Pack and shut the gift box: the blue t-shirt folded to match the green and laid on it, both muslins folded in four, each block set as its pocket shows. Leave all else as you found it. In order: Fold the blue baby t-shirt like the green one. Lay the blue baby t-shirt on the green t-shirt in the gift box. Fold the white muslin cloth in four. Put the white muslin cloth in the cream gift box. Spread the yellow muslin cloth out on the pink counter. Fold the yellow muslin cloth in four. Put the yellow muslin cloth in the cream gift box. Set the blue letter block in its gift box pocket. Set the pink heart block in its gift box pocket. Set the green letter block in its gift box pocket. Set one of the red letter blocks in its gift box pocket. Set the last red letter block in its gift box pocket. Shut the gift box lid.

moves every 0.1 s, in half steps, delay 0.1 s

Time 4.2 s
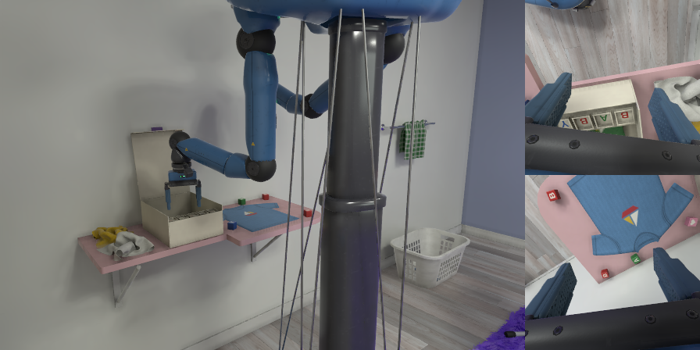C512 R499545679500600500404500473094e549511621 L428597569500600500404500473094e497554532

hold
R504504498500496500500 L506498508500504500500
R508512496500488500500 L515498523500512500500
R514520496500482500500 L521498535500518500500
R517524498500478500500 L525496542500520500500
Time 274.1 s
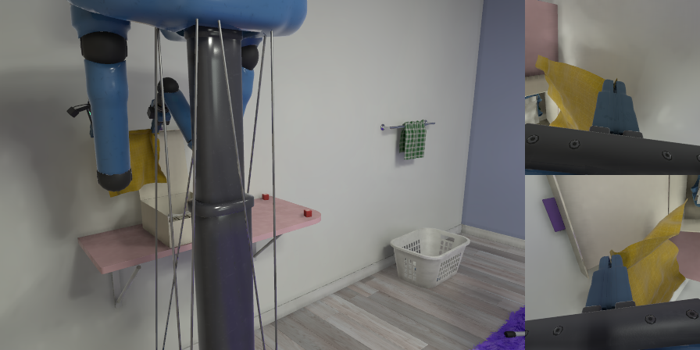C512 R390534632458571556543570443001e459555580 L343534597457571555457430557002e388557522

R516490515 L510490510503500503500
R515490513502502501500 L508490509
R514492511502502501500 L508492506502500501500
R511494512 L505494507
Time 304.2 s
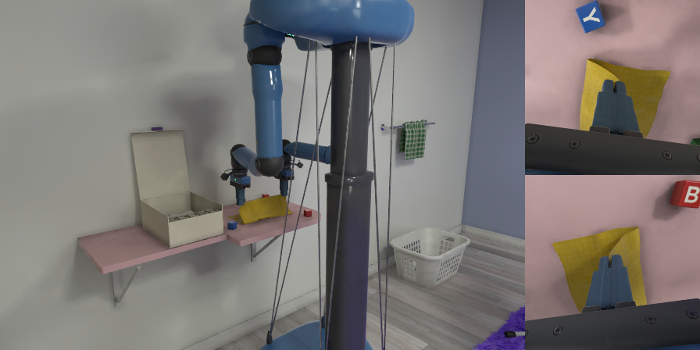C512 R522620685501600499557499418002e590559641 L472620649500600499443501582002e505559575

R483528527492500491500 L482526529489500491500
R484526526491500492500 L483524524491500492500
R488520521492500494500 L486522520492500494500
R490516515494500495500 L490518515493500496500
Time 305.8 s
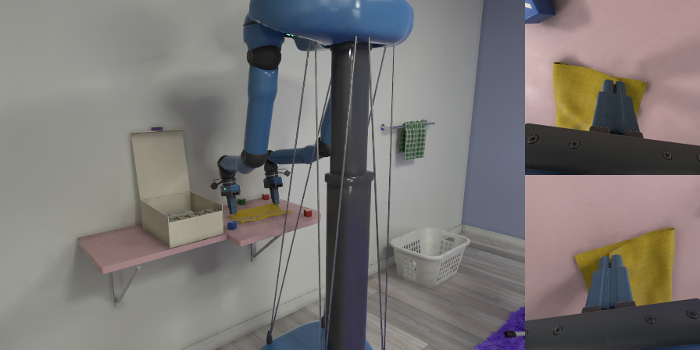C512 R514634697514597482555478420002e568555658 L464634661514597482444523580002e491555602

R494514511 L492512509497500497500
R495508509498500499510 L494508508498500499510
R496504505502500501507 L496504505502500501507
R497502503505500504513 L497502503505502504513
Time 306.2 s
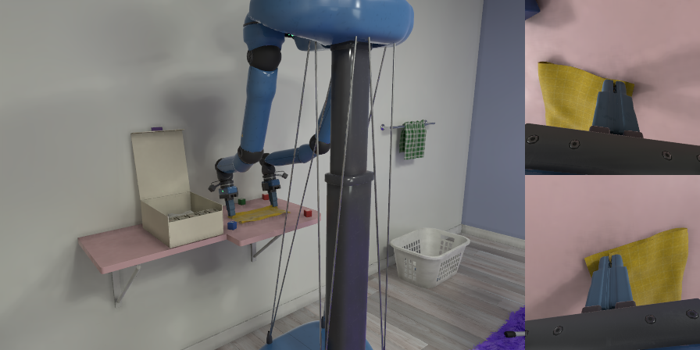C512 R512637699515597480555475420002e565553661 L462637664516597480445525579002e489553606

R499500502508500506500 L497500503508502506500
R499500502511500509510 L499500502511500509515
R499502502512500510500 L499502502512498510500
R497500503514500509516 L499502502512500510522
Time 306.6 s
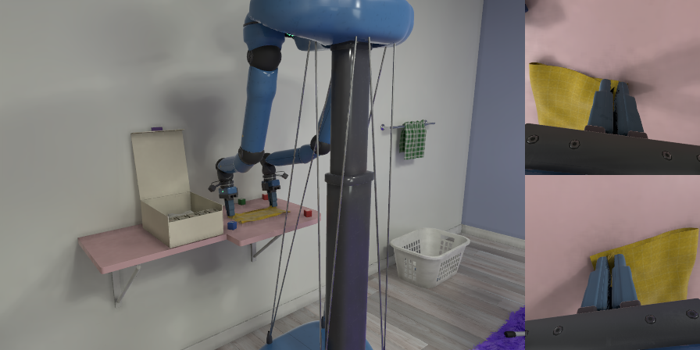C512 R512637700510599487556483419020e568555658 L461637665510598486444517581015e491554602

R497500503512500507500 L497500503512500510500
R496500505511500509500 L496500505511500509500
R496500505508500506500 L496500505508500506500
R494500508506500505500 L495500509506500505500
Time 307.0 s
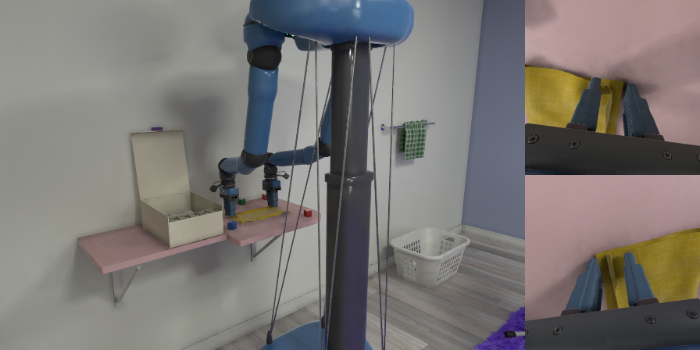C512 R511637702504600495557494418029e571556656 L460637666504600494443507582030e493556598

R491500511505500504500 L494500508505500504500
R491500511505500504500 L492500509505500504500
R491500511505500504500 L491500511
R494500511503500503500 L492500509503500503500
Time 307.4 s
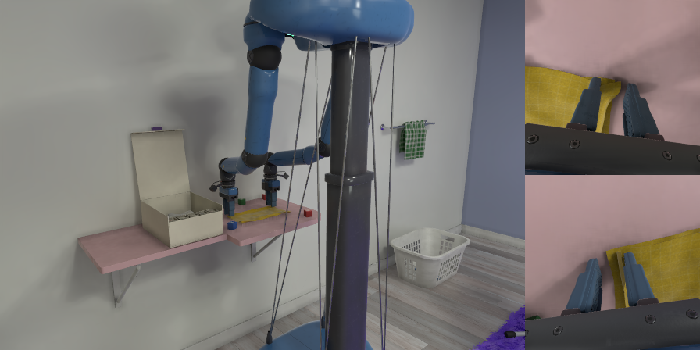C512 R508637704501600499557498418029e571556656 L458637669501600498443502582030e493556599

R495500509503500503500 L492498509
R495498506 L495498506
R497490503502502501500 L497488503502498501500
R499482502500506500500 L499478502502496501500
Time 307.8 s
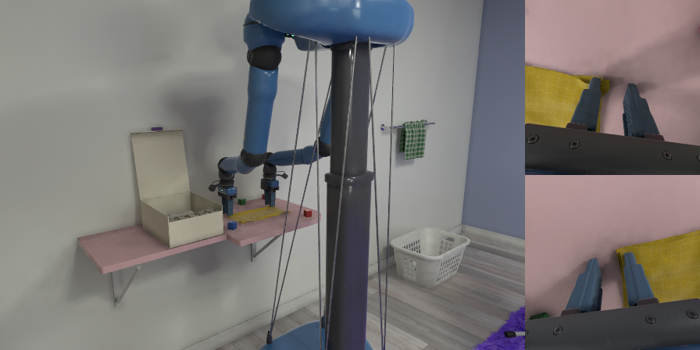C512 R507637706500600500557500418029e570556657 L456637671500600499443501582030e492555600

R503472500500508500500 L499466502500494500500
R502464501500510500500 L500456500500492500500
R503468500500510500500 L502458501500492500500
R503474500500508500500 L503466500500494500500
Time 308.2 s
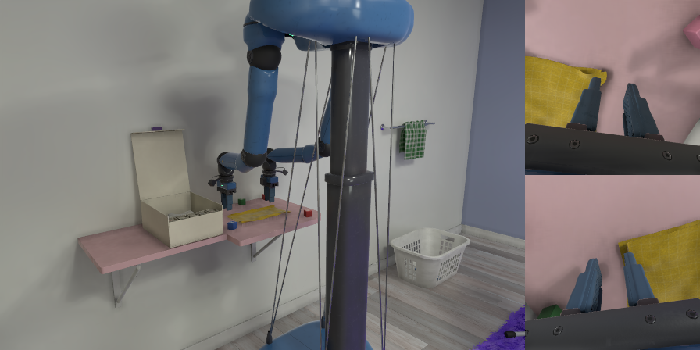C512 R507630707500600500551500414029e571556656 L456628672499600500439500579030e493556599

R503486500 L500480500500496500500
R501496498500502500500 L501496498
hold
hold
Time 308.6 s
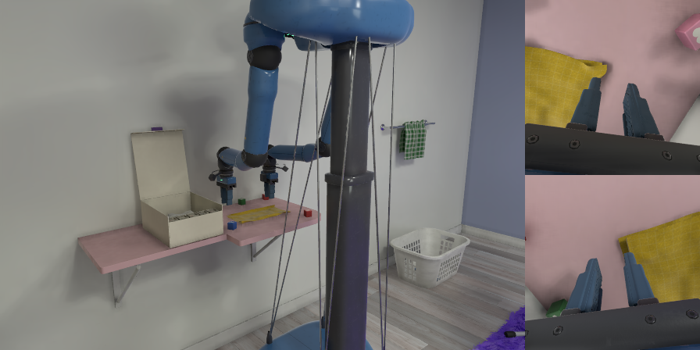C512 R507627707500600500549500413029e571556656 L456625672500600500437500577030e493556599

hold
hold
R503500500 L500498497
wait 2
R501500498
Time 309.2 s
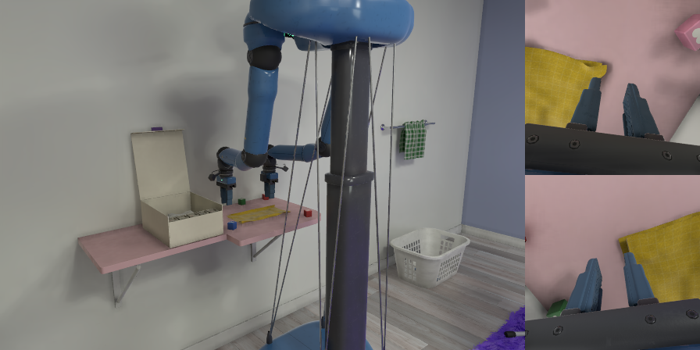C512 R507627707500600500549500413029e571556656 L456625672500600500437500577030e493556599

hold
hold
R504500495500506500500 L504488493502496501500
R506500492500514500500 L505478488502492501500
R509500489500518500500 L503472487502492501500
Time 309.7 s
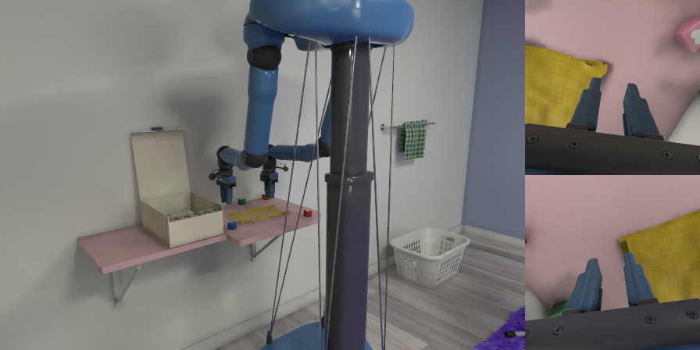C512 R507627707500600500544500410029e572556656 L456622671499600500435499576030e494556597

R510500490500520500500 L504466485503490500500
R510500490500522500500 L504462485503488500500
R510500488500524500500 L505460484502488501500
R510500488502526501500 L505460481502486501500
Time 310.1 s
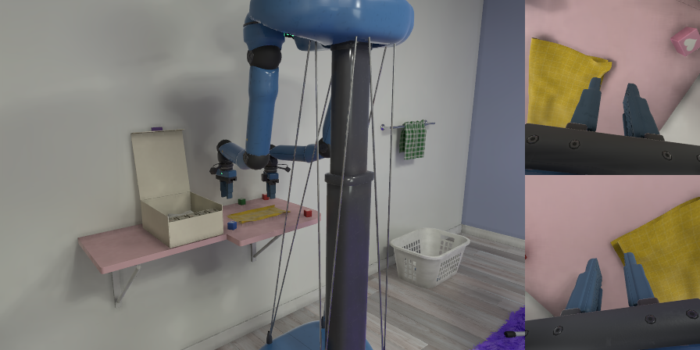C512 R509627705500600500529500404029e574557654 L456614668498600502428498570030e495557593

R513502487502530501500 L505460481502486501500
R513502487500532500500 L504462480502486501500
R511500486500532500500 L504466480502486501500
R513500485500534500500 L502472478502486501500
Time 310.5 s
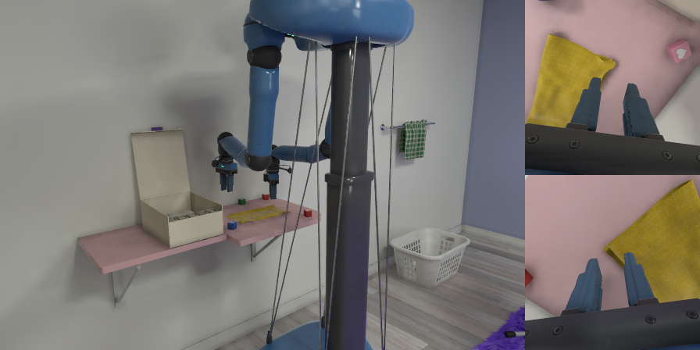C512 R511627703500600501505501400029e576557652 L457605665497600503421496562030e497558590

R514502486500534500500 L501478477502486501500
R513500487500534500500 L497482475502486501500
R514502486500536500500 L496484471502486501500
R514502486500536500500 L490488461501484498500
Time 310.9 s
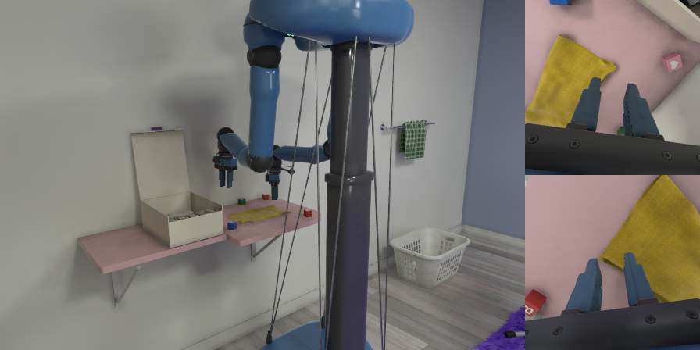C512 R514627700500600500478500402029e579558649 L456601659496600504415494553030e499558586

R513500485500536500500 L486488455501484498500
R513500485500536500500 L482488449502484501500
R514500486500534500500 L476490447502482501500
R514502486500532500500 L474492443501482498500
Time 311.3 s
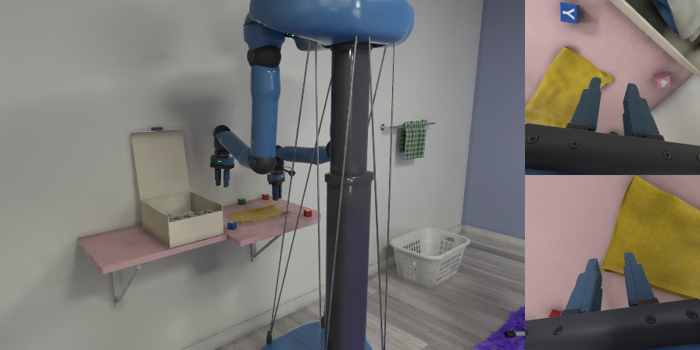C512 R517627697500600500453500412029e582559647 L452598649496600505409494541030e501559580

R511502486500532500503 L473490442501482498500
R510500488500530500500 L471492440502482501500
R512500489500528500500 L470492442502482501500
R512502489500526500500 L472494443500484500500
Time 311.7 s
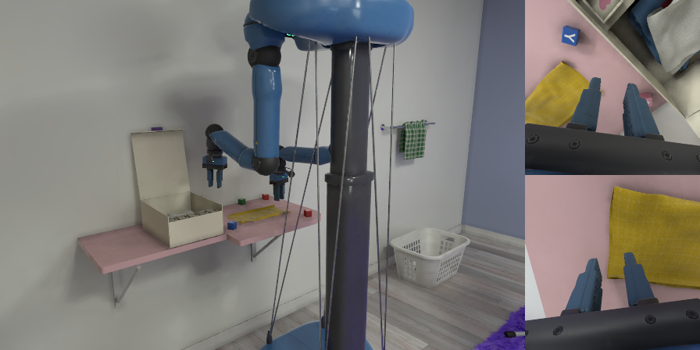C512 R519627695500600500434500425029e585559645 L445596636496600506404494528030e504559576

R512502489500524500503 L473494444500484500500
R509502489500522500500 L477494450500486500500
R508500491500520500500 L477494455500488500500
R506500492500516500500 L482496462502488501500
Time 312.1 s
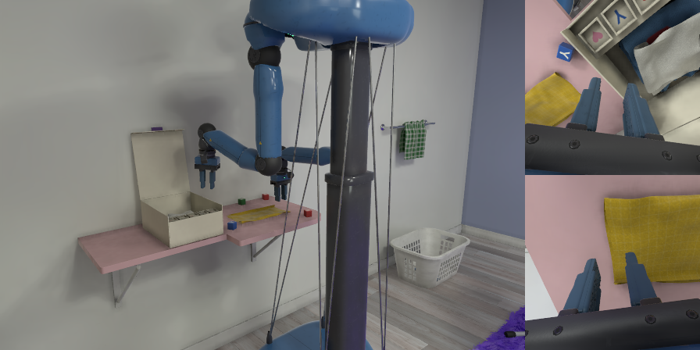C512 R521627693501600500422500438032e587559644 L439594626495600506402494518030e506559575

R505502494500512500500 L486498470502490501500
R504502495 L494500482
R503500497500502500500
L501500498
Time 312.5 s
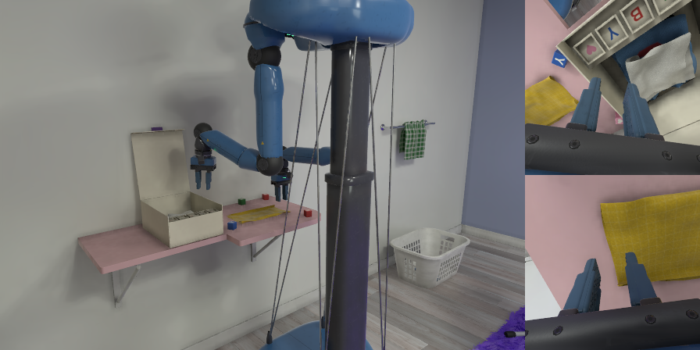C512 R521627692501600500418500442032e587559643 L437593622495600507401494513030e507559574

hold
hold
hold
R504502498
R506502499 B500501500
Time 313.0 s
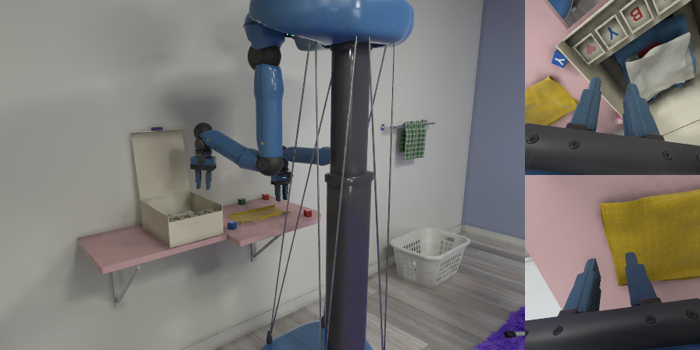C512 R522627692501600500418500442032e587559643 L437593622495600507401494513030e507559575

R506500502 B500503500
R507500504 B500505500
R509502502 B500506500
R510502503 B500506500
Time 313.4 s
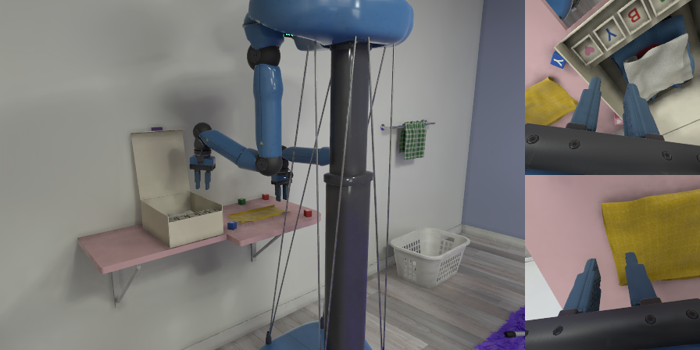C512 R522627692501600500418500442032e586559642 L436593621494600507401494513030e505559574

R512500507 B500507500
R517500511 B500509500
R520502511 B500510500
R520502511 B500511500
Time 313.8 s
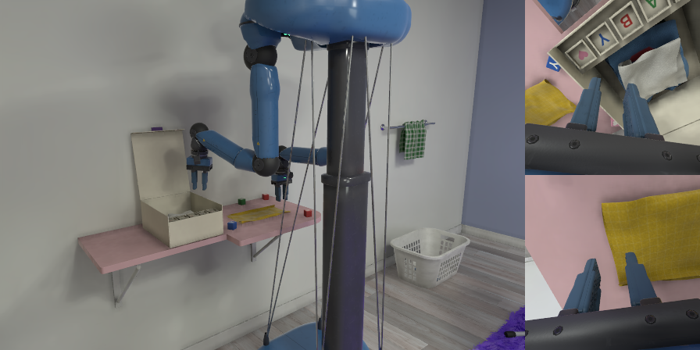C512 R522627693500600500418500442032e584559639 L433593619494600507401494513030e502559571

R518500512 B500512501
R521500512 B500513501
R524500515 B500514500
R526502516 B500515500
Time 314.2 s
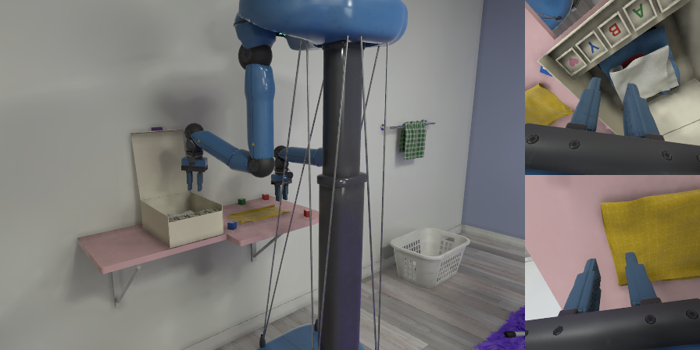C512 R522627693500600500418500442032e580559635 L428593615495600507401494513030e498559568

R526502516 B500515500
R526500516 B500516500
R527500517 B500516500
R529502518 B500517500
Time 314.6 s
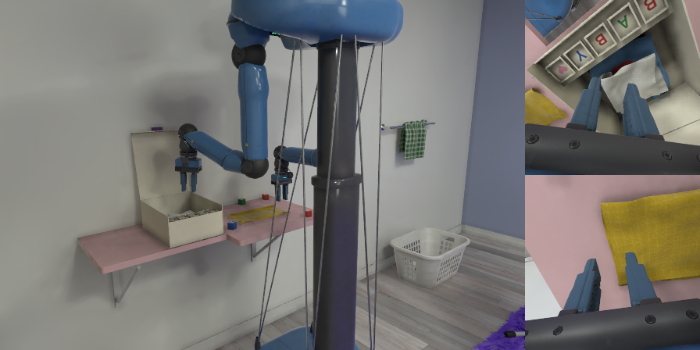C512 R522627693500600500418500442032e575559631 L423593611495600507401494513030e492559564

R529502518 B500517500
R527500517 B500517500
R527500517 B500516500
R529502518 B500516500
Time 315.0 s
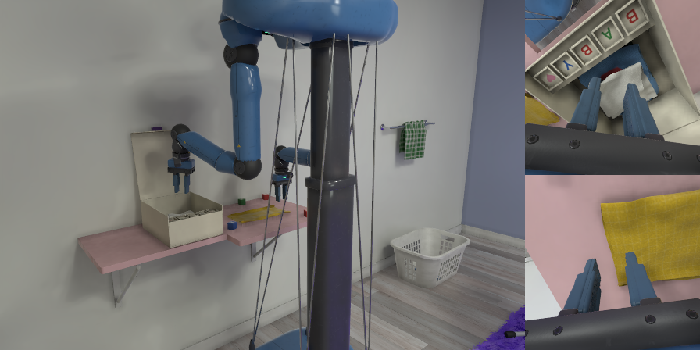C512 R521627692500600500418500442032e570559626 L417593607495600507401494513030e486559560

R529502518 B500516501
R526500519 B500516501
R526500516 B500515500
R524502515 B500515500
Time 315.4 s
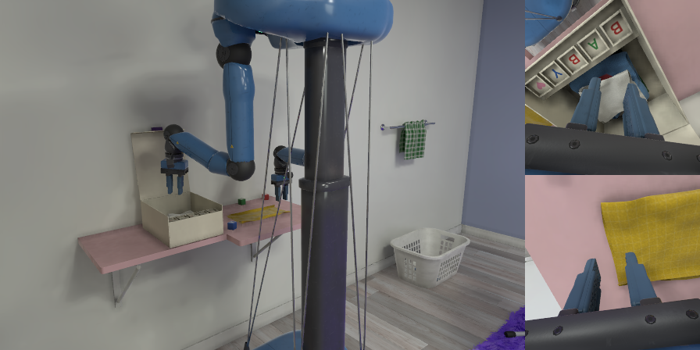C512 R521627693500600500418500442032e564559622 L411593602495600507401494513030e481559555

R524502515 B499514500
R524500515 B499513500
R523500513 B500512500
R521500512 B501512500
